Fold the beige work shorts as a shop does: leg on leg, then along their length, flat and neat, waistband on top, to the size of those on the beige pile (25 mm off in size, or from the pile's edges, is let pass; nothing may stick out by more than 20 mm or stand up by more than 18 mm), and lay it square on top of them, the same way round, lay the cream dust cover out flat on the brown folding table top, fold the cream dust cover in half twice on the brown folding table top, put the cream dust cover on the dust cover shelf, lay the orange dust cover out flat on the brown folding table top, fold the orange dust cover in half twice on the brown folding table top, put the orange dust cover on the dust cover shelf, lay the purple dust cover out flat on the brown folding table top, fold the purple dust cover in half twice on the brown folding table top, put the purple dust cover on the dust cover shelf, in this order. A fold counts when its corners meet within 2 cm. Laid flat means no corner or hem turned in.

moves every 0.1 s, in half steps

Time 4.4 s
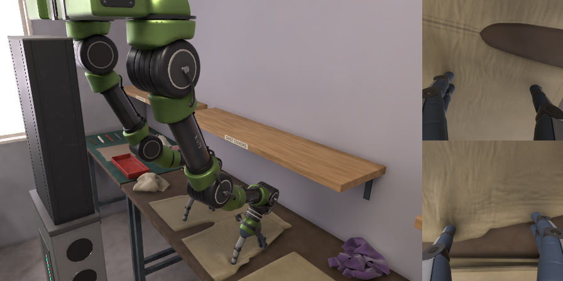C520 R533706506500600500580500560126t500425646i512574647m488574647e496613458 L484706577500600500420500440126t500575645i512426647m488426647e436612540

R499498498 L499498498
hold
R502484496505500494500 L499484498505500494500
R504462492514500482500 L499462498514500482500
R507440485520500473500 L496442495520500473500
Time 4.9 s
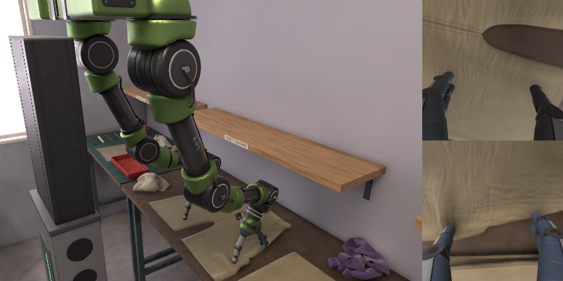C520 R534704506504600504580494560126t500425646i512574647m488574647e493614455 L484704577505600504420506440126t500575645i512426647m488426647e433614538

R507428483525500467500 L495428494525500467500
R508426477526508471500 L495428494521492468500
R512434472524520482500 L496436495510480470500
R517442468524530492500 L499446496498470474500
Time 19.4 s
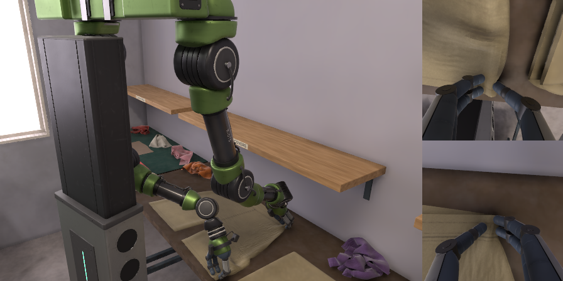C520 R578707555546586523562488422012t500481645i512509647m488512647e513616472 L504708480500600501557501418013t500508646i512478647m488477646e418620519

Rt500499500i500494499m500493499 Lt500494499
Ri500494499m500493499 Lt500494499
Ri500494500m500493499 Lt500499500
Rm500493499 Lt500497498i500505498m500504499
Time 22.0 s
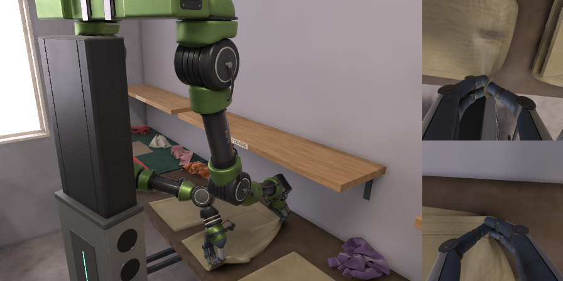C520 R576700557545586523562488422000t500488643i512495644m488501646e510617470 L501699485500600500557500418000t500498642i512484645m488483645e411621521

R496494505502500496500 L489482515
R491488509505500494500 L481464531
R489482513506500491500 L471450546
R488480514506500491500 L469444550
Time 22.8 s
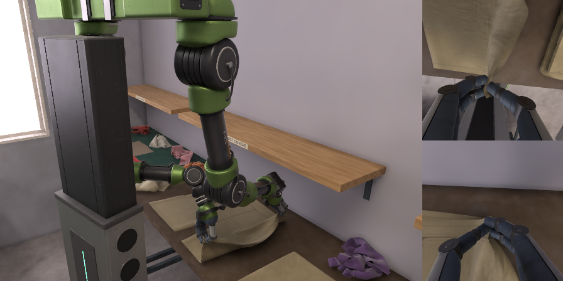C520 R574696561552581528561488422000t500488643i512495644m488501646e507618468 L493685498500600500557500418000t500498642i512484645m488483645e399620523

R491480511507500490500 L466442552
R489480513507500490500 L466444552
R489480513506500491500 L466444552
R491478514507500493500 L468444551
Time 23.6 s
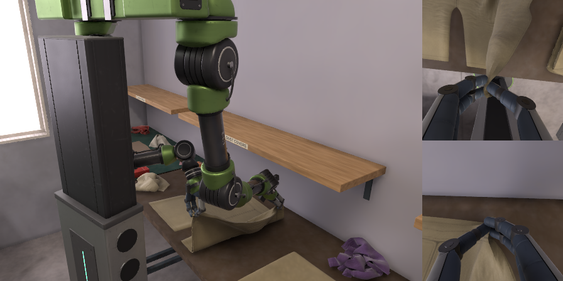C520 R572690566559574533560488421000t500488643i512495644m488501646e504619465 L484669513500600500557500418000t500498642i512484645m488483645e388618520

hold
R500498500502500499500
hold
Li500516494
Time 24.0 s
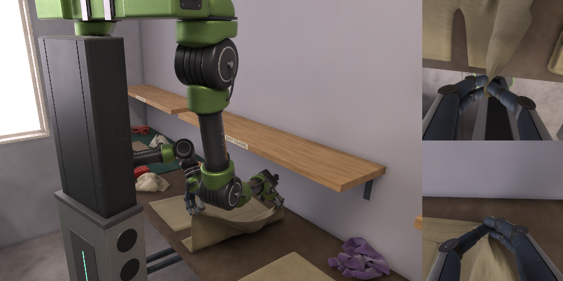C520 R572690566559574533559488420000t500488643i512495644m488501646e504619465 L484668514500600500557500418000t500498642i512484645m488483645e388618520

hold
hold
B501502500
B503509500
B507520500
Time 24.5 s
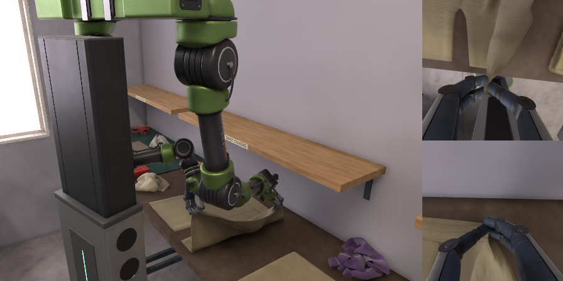C520 R571690567559574534559489420000t500488643i512495644m488501646e503619466 L483668515500600501557501418000t500498642i512484645m488483645e387618521

B512532500
B516543500
B518551500
L495500506 B520557500
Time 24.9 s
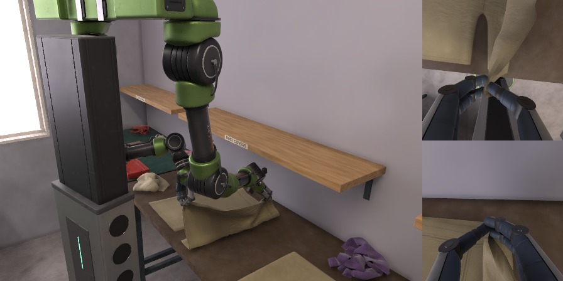C520 R560690586559574533559488420000t500488643i512495644m488501646e494619482 L472668534500600500557500418000t500498642i512484645m488483645e378618536

B521561500
R499498496 B522562500
B521559500
B520555500
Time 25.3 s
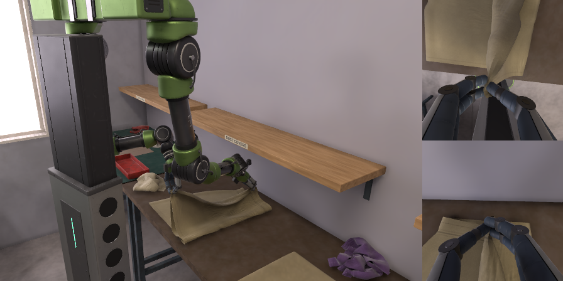C520 R546690610559574533559488420000t500488643i512495644m488501646e480619506 L458668558500600500557500418000t500498642i512484645m488483645e364618560

B517548500
R499498496500500500500 B514540500
R501498494 B510530500
B507518500
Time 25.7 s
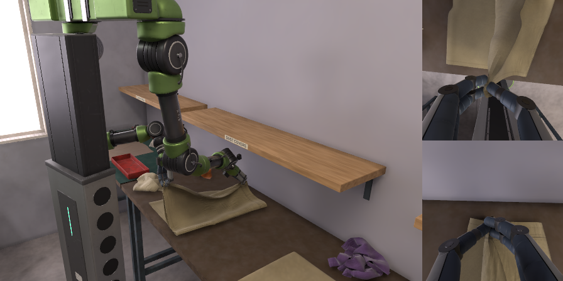C520 R537690624559574533559488420000t500488643i512495644m488501646e470619522 L449668573500600500557500418000t500498642i512484645m488483645e355618577

hold
hold
hold
hold
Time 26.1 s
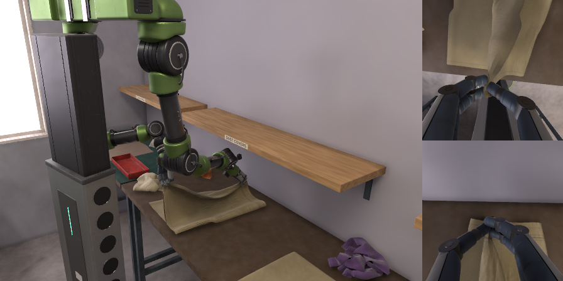C520 R538690624559574533559488420000t500488643i512495644m488501646e470619523 L450668572500600501557501418000t500498642i512484645m488483645e354618578

hold
hold
hold
hold
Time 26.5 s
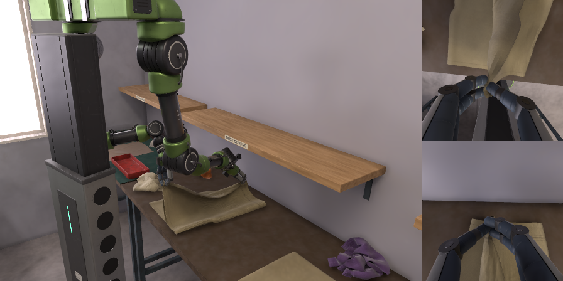C520 R538690625559574533559488420000t500488643i512495644m488501646e470619524 L450668573500600500557500418000t500498642i512484645m488483645e354618578

hold
hold
hold
hold
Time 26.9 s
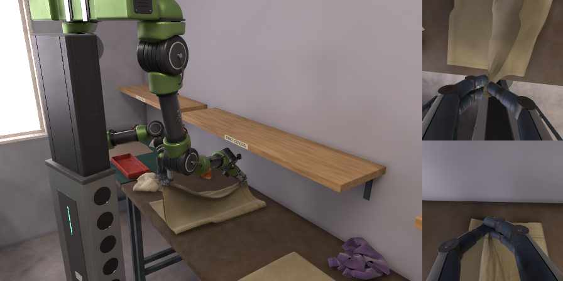C520 R538690624559574533559488420000t500488643i512495644m488501646e470619524 L450668572500600500557500418000t500498642i512484645m488483645e354618578

R498504504499500498500 L486510522495502496500
R497510510499500496500 L474522543493502493500
R495514514498500494500 L465532560489504491500
R493516515497498492500 L461536565487504489500
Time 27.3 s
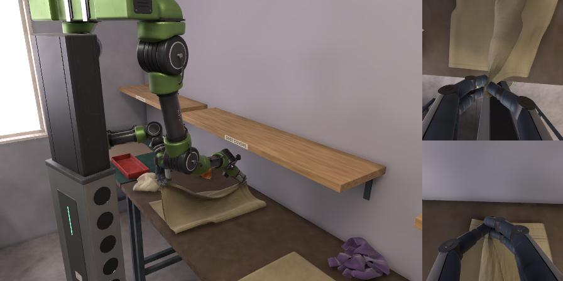C520 R538691626561573532559486421000t500488643i512495644m488501646e470619525 L446671579503600496556495417000t500498642i512484645m488483645e352618575

R495516516497498492500 L462538567487504489500
R496516515497498492500 L462540567487504489500
R498518514 L466544559
R497518510 L471550548
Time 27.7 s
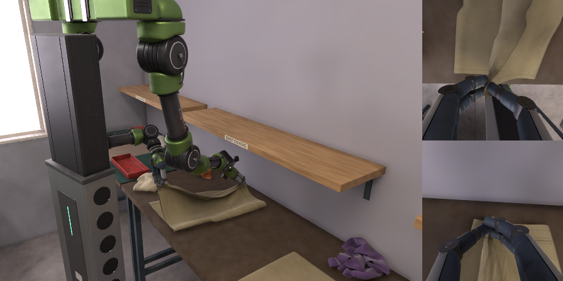C520 R537694628563571532559483421000t500488643i512495644m488501646e471618528 L441678589508599489553486417000t500498642i512484645m488484645e352617568

R497518510 L473554542
R497518510 L475556538500500500500
R496518508 L474558536
R496518508 L474558536
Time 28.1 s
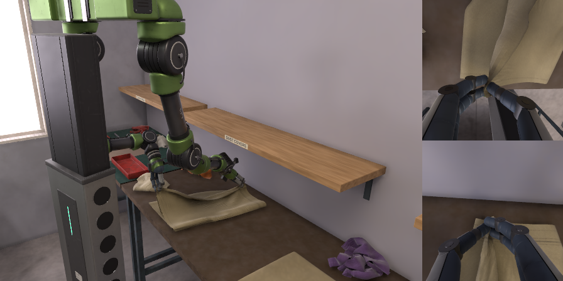C520 R537698630563571532559483421000t500488643i512495644m488501646e473617531 L437687595509599488553486417000t500498642i512484645m488484645e355617565

R497518510 L473560534
R497518510 L474558536
R497520510 L474558536
R496518508 L476556535
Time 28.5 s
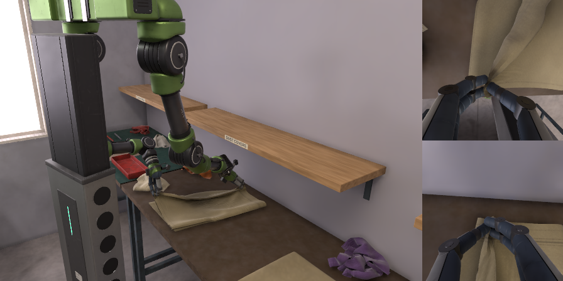C520 R537701632563571532559483421000t500488643i512495644m488501646e474616534 L433696601508599488553486417000t500498642i512484645m488484645e359618565

R496512505 L480542524
hold
hold
R499500498
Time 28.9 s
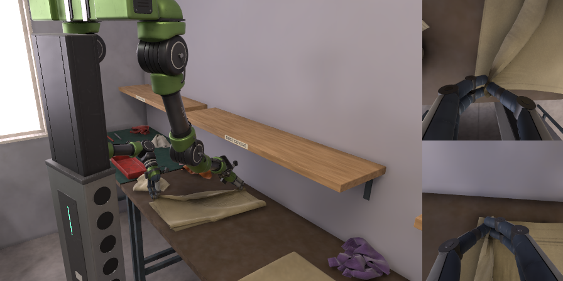C520 R536702632563571532559483421000t500488643i512495644m488501646e475616535 L432701604508599489553486417000t500498642i512484645m488484645e362619565

hold
hold
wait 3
R498502501 L498508504
R498506504 L497518510
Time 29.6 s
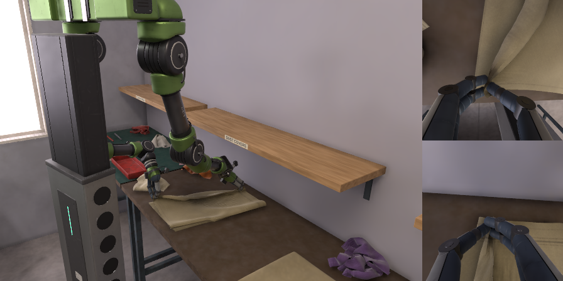C520 R536702632563571532559483421000t500488643i512495644m488501646e475616536 L432701604508599489553486417000t500498642i512484645m488484645e362619566

R499510506 L496524515
R499510506 L497526517
L497518512
L497510507
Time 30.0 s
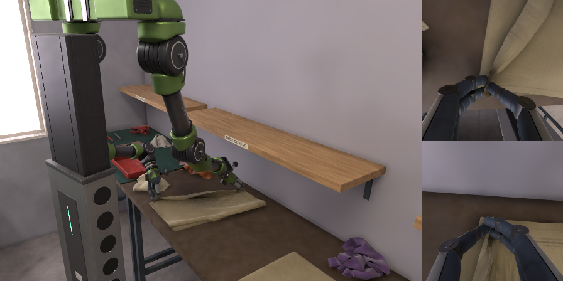C520 R536704633563571532559483421000t500488643i512495644m488501646e476615538 L431705606508599489553486417000t500498642i512484645m488484645e364619567

R497500500
hold
hold
hold
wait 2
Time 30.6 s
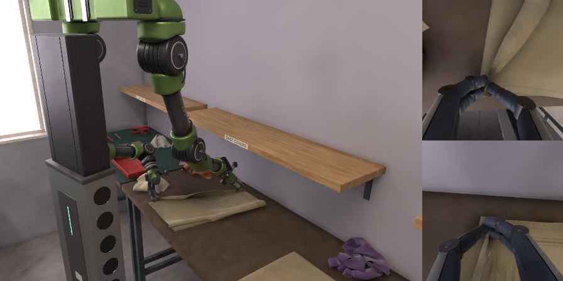C520 R536704633563571532559483421000t500488643i512495644m488501646e476615538 L431705607508599489553486417000t500498642i512484645m488484645e364619567

hold
R500498497
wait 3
R499498498
Rt500503499i500501500m500497498 Lt500489493i500513495m500511496
Rt500491501i500518503m500513501 Lt500509501i500499500m500498500
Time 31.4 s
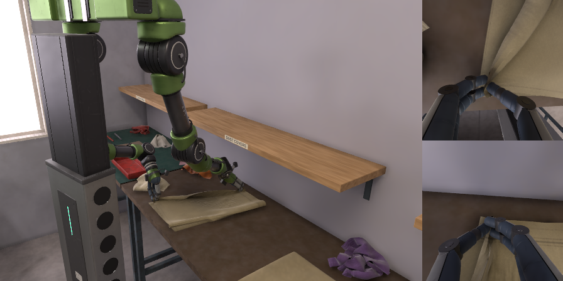C520 R536704633563571532559483421000t500487643i512496644m488501646e476615538 L431705607508599489553486417000t500499642i512484645m488484645e364619567

Rt500478502i500531503m500527501 Lt500530504i500484501m500484501
Rt500475502i500534502m500531501 Lt500535504i500478501m500478501
Rt500482501 Lt500528502i500480501m500481501
Rt500491500i500518499m500516500 Lt500518500i500489500
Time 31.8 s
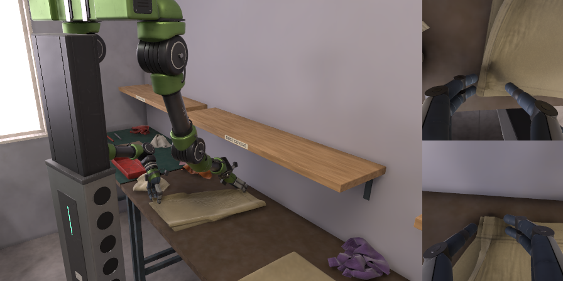C520 R536704633563571532559483421050t500463645i512529647m488531647e476615538 L431705607508599489553486417052t500533646i512464647m488464646e364619567

Li500496500m500496500
Lt500504500m500499500
Ri500503500
hold
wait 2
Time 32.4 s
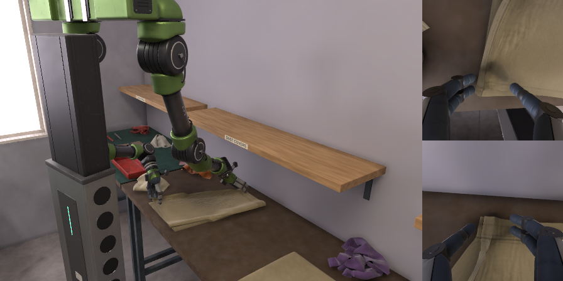C520 R536704633563571532559483421060t500461645i512538647m488538647e476615538 L431705607508599489553486417060t500539646i512462646m488462646e364619567

R496488501 L498488501
R490470503 L496468505
R485454503 L491448509
R481444504 L490436510
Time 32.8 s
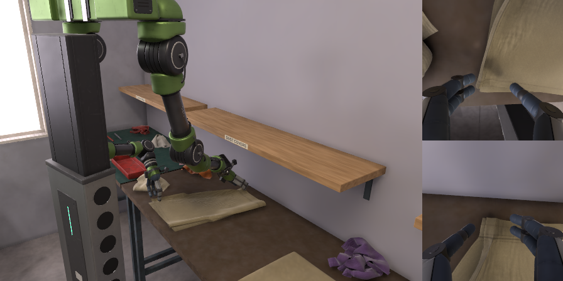C520 R535700634563571532559483422060t500461645i512538647m488538647e474616536 L431700608508599489553486417060t500539646i512462646m488462646e364619566

R479440485503500500500 L498430514505498496500
R475440452508500501500 L513424518515496489500
R471442420512500503500 L528422522524494482500
R469442399515500504500 L538420525531492478500
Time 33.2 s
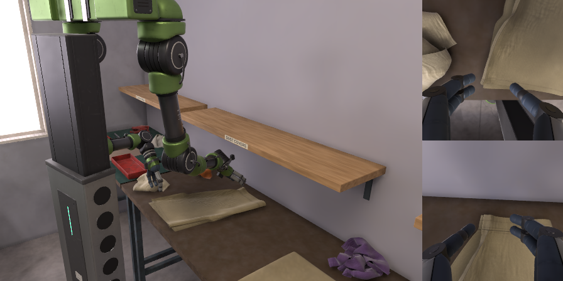C520 R531691627562570535560487421060t500461645i512538647m488538647e469619525 L433689611514599497554490417060t500539646i512462646m488462646e361618563

R467440390517500503500 L540420525531492475500
R469440389517500503500 L541420529533492474500
R467442390517500503500 L541420529533492474500
R467444390517500503500 L542420531533490474500
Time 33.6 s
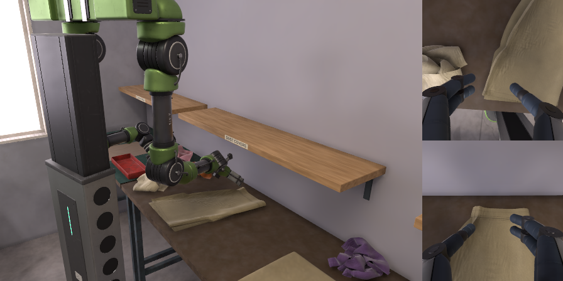C520 R526682610560569541560495420060t500461645i512538647m488538647e458621506 L440676616527595515557496418060t500539646i512462646m488462646e357616559

R470454408514500502500 L533434525526492478500
R480468438 L521456515
R490484470506500501500 L510478507510498493500
hold
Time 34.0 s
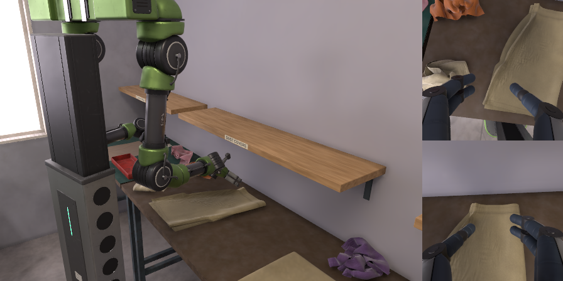C520 R523677601560567545560500420060t500461645i512538647m488538647e449619495 L443669619534591525559500420060t500539646i512462646m488462646e354616558

hold
hold
R499498498
hold
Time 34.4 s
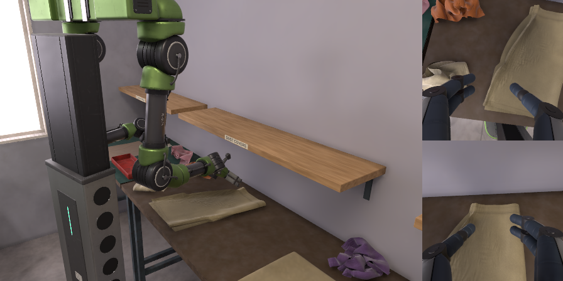C520 R523677601559567545560500420060t500461645i512538647m488538647e449619495 L444669619534591525559500420060t500539646i512462646m488462646e353615558

hold
L498500497
hold
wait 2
L527516490496508498500
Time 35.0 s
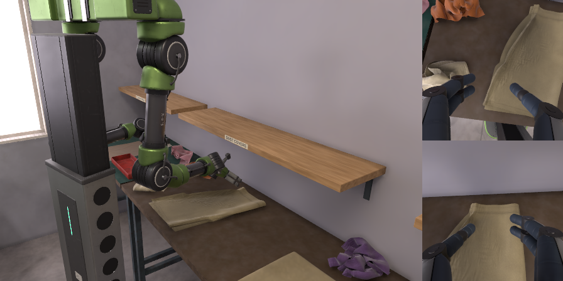C520 R523677600559567545560500420060t500461645i512538647m488538647e449619495 L444669619534591525559500419060t500539646i512462646m488462646e353615558

L559532482492514499500
L582546477489522498500
L592550477488524497500
L595552478488526497500
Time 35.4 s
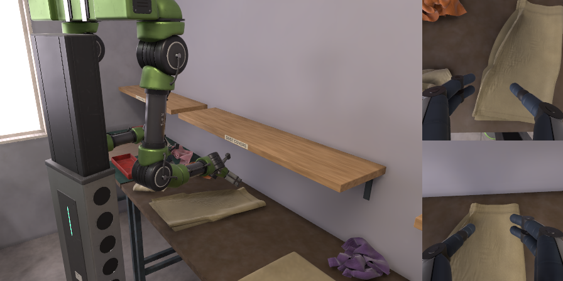C520 R523677600559567545560500420060t500461645i512538647m488538647e449619495 L456677615537591516550495414060t500539646i512462646m488462646e358618566

L596550475488526497500
L594550474486526498500
L596552472486526498500
L594552474486526498500
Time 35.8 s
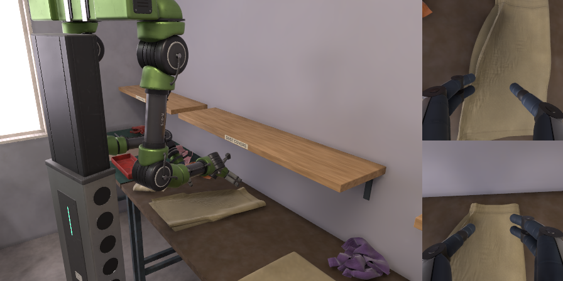C520 R523677601559567545560500420060t500461645i512538647m488538647e449619495 L471685611539592504538488408060t500539646i512462646m488462646e370621577

L596552475486526495500
L596552475486526495500
L591552476486526498500
L572550487488520511500
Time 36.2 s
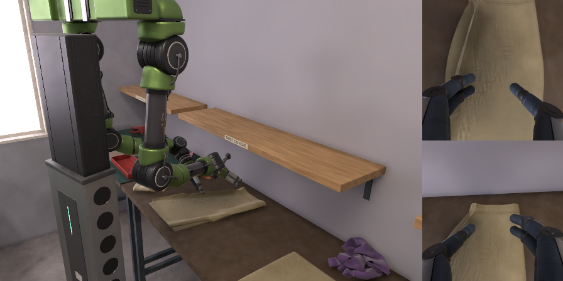C520 R523677601559567545560500420060t500461645i512538647m488538647e449619495 L486694607540591492524481405060t500539646i512462646m488462646e386620586

L547550500489516525500
L529550513489512535500
L519546519490510537500
L508532529494506529500
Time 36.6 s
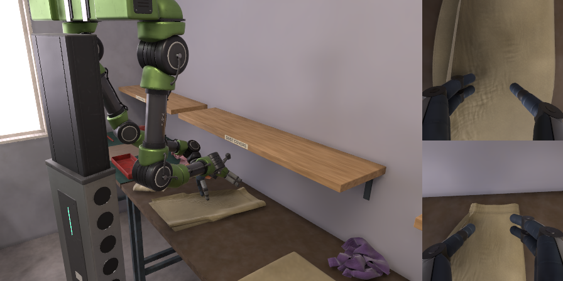C520 R523677600559567545560500420060t500461645i512538647m488538647e449619495 L491702609524596484521479405060t500539646i512462646m488462646e404615596

L499516536
L489506543499502508500
L486500545
L486500545
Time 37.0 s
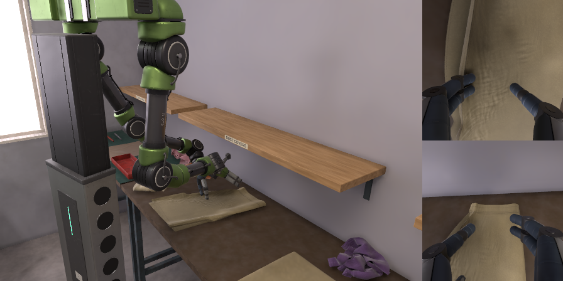C520 R523677600559567545560500420060t500461645i512538647m488538647e449619495 L490704615518597483521479405060t500539646i512462646m488462646e412611602

L487500547
L488500548
L487500547
L487498547
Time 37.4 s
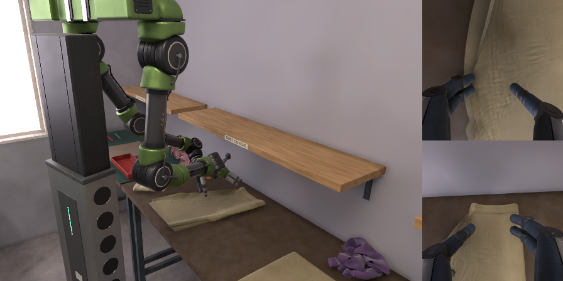C520 R523677600559567545560500420060t500461645i512538647m488538647e449619495 L489704623518597483521479405060t500539646i512462646m488462646e414609606

L486498542500500497500
L483484535503496488500
L480468524507494475500
L475454513509492464500
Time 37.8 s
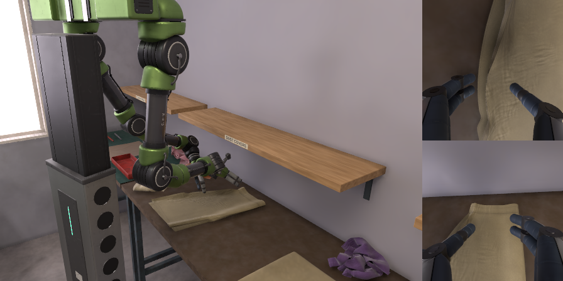C520 R523677601559567545560500420060t500461645i512538647m488538647e449619495 L487701629525596485521479405060t500539646i512462646m488462646e410610607

L475446506511490460500
L478448496517486463500
L482452489522482469500
L484454482526478471500
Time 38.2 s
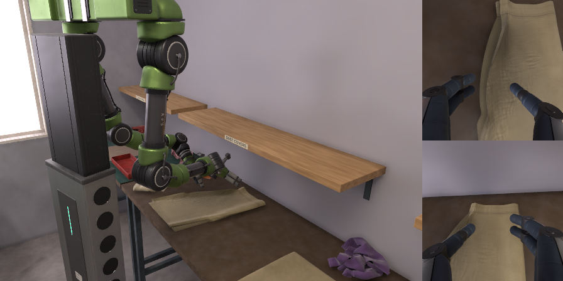C520 R523677600559567545560500420060t500461645i512538647m488538647e449619495 L484693629544590496525484405060t500539646i512462646m488462646e394618596

L485456479528476474500
L484456477528474474500
L484456477528474474500
L484456477528474474500
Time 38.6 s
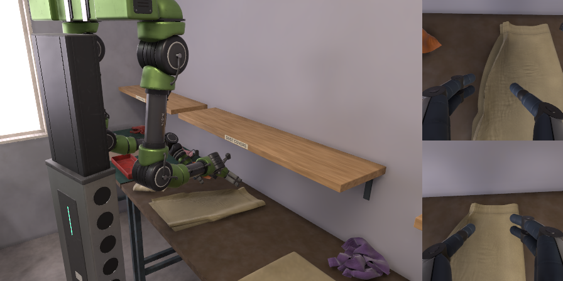C520 R523677600559567545560500420060t500461645i512538647m488538647e449619495 L482687626555582516536494407060t500539646i512462646m488462646e380621584

L485460479527476476500
L489470485521482482500
hold
hold
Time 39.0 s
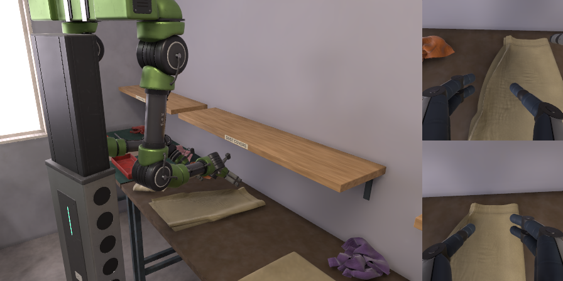C520 R523677600559567545560500420060t500461645i512538647m488538647e449619495 L480682624559575530545500411060t500539646i512462646m488462646e370621576

L499496498
hold
hold
B500500499
B500500491
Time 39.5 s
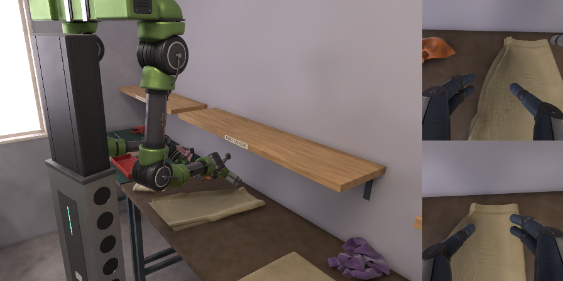C520 R523677600559567545560500420060t500461645i512538647m488538647e449619495 L481682624560574530545500411060t500539646i512462646m488462646e369621576

B500501475
B499502458
B499503445
B499504437
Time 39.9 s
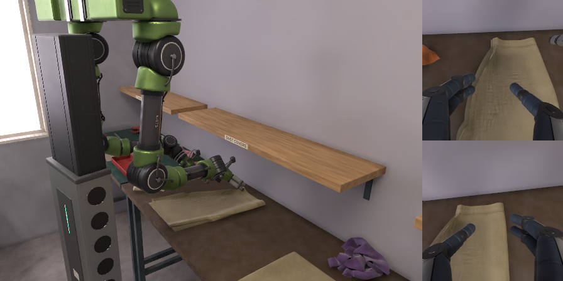C520 R529677587564567538551500414060t500461645i512538647m488538647e444619490 L490682615563574523535500406060t500539646i512462646m488462646e374621580

B500504434
B500503437
B500503445
B499502458
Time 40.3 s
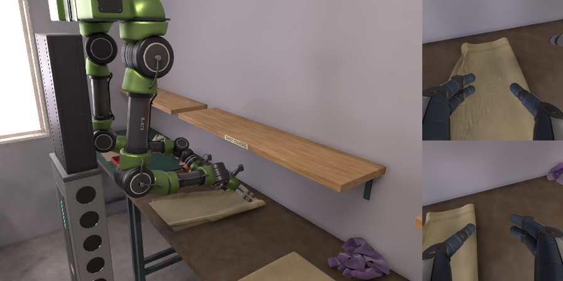C520 R537677564570567525534500406060t500461645i512538647m488538647e435619485 L503682599566574512517500401060t500539646i512462646m488462646e383621586

B499501474
hold
hold
hold
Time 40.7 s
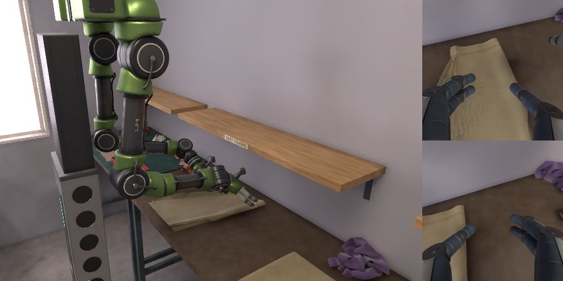C520 R538677558571567522530500405060t500461645i512538647m488538647e433619483 L506682595566574509512500401060t500539646i512462646m488462646e385621587

hold
hold
hold
hold
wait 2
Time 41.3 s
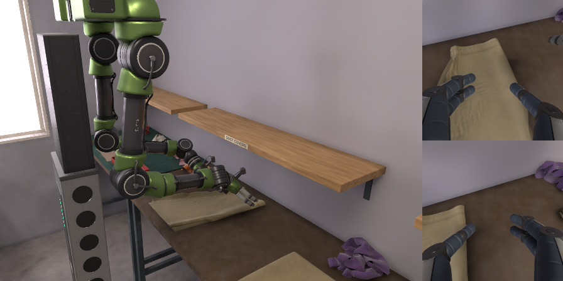C520 R538677558571567522530500405060t500461645i512538647m488538647e433619483 L506682595566574508512500401060t500539646i512462646m488462646e385621587

Re499510498 Le497510500
Re496516498 Le496518498
R497496500e495524496 L497496500e494526499
Re495530496 Le493530497
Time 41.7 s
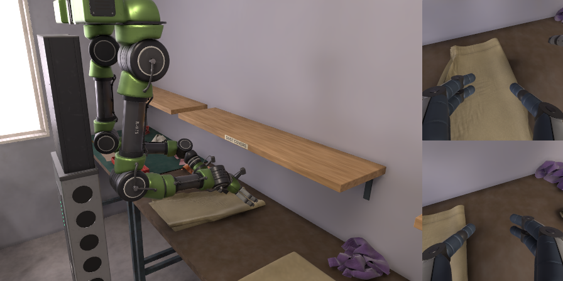C520 R538677558571567522530500405060t500461645i512538647m488538647e432621483 L506682595566574508512500401060t500539646i512462646m488462646e385623587

Re495536496 Le493536497
Re495542496 Le493542497
Re495546496 L499498498e494548499
Re495552496 Le494552499
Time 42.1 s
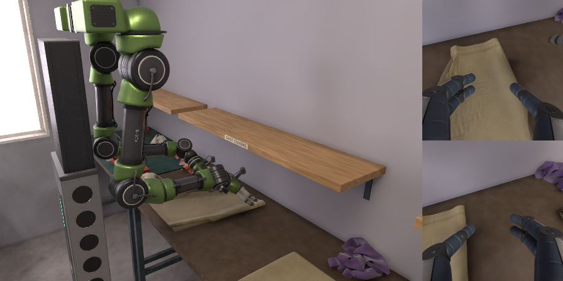C520 R538677558571567522530500405060t500461645i512538647m488538647e432627483 L506682595566574508512500401060t500539646i512462646m488462646e383629586

R499498498e496554498 Le496556498
Re496556498 Le497556500
Re497556500 Le497556500
Re500556500 Le500556500
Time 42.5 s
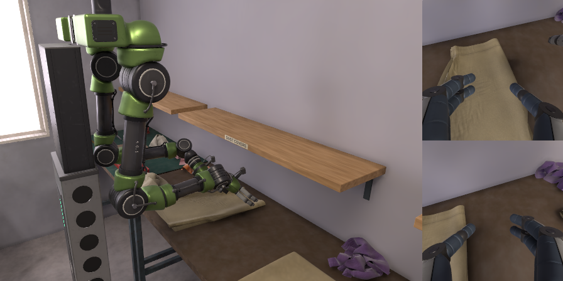C520 R538676558571567522530500405060t500461645i512538647m488538647e431636482 L506682595566574509512500401060t500539646i512462646m488462646e383637586

Re500556500 Le500556500
Re501556502 Le503556500
Re504556502 Le503556500
Re504558502 Le506556501
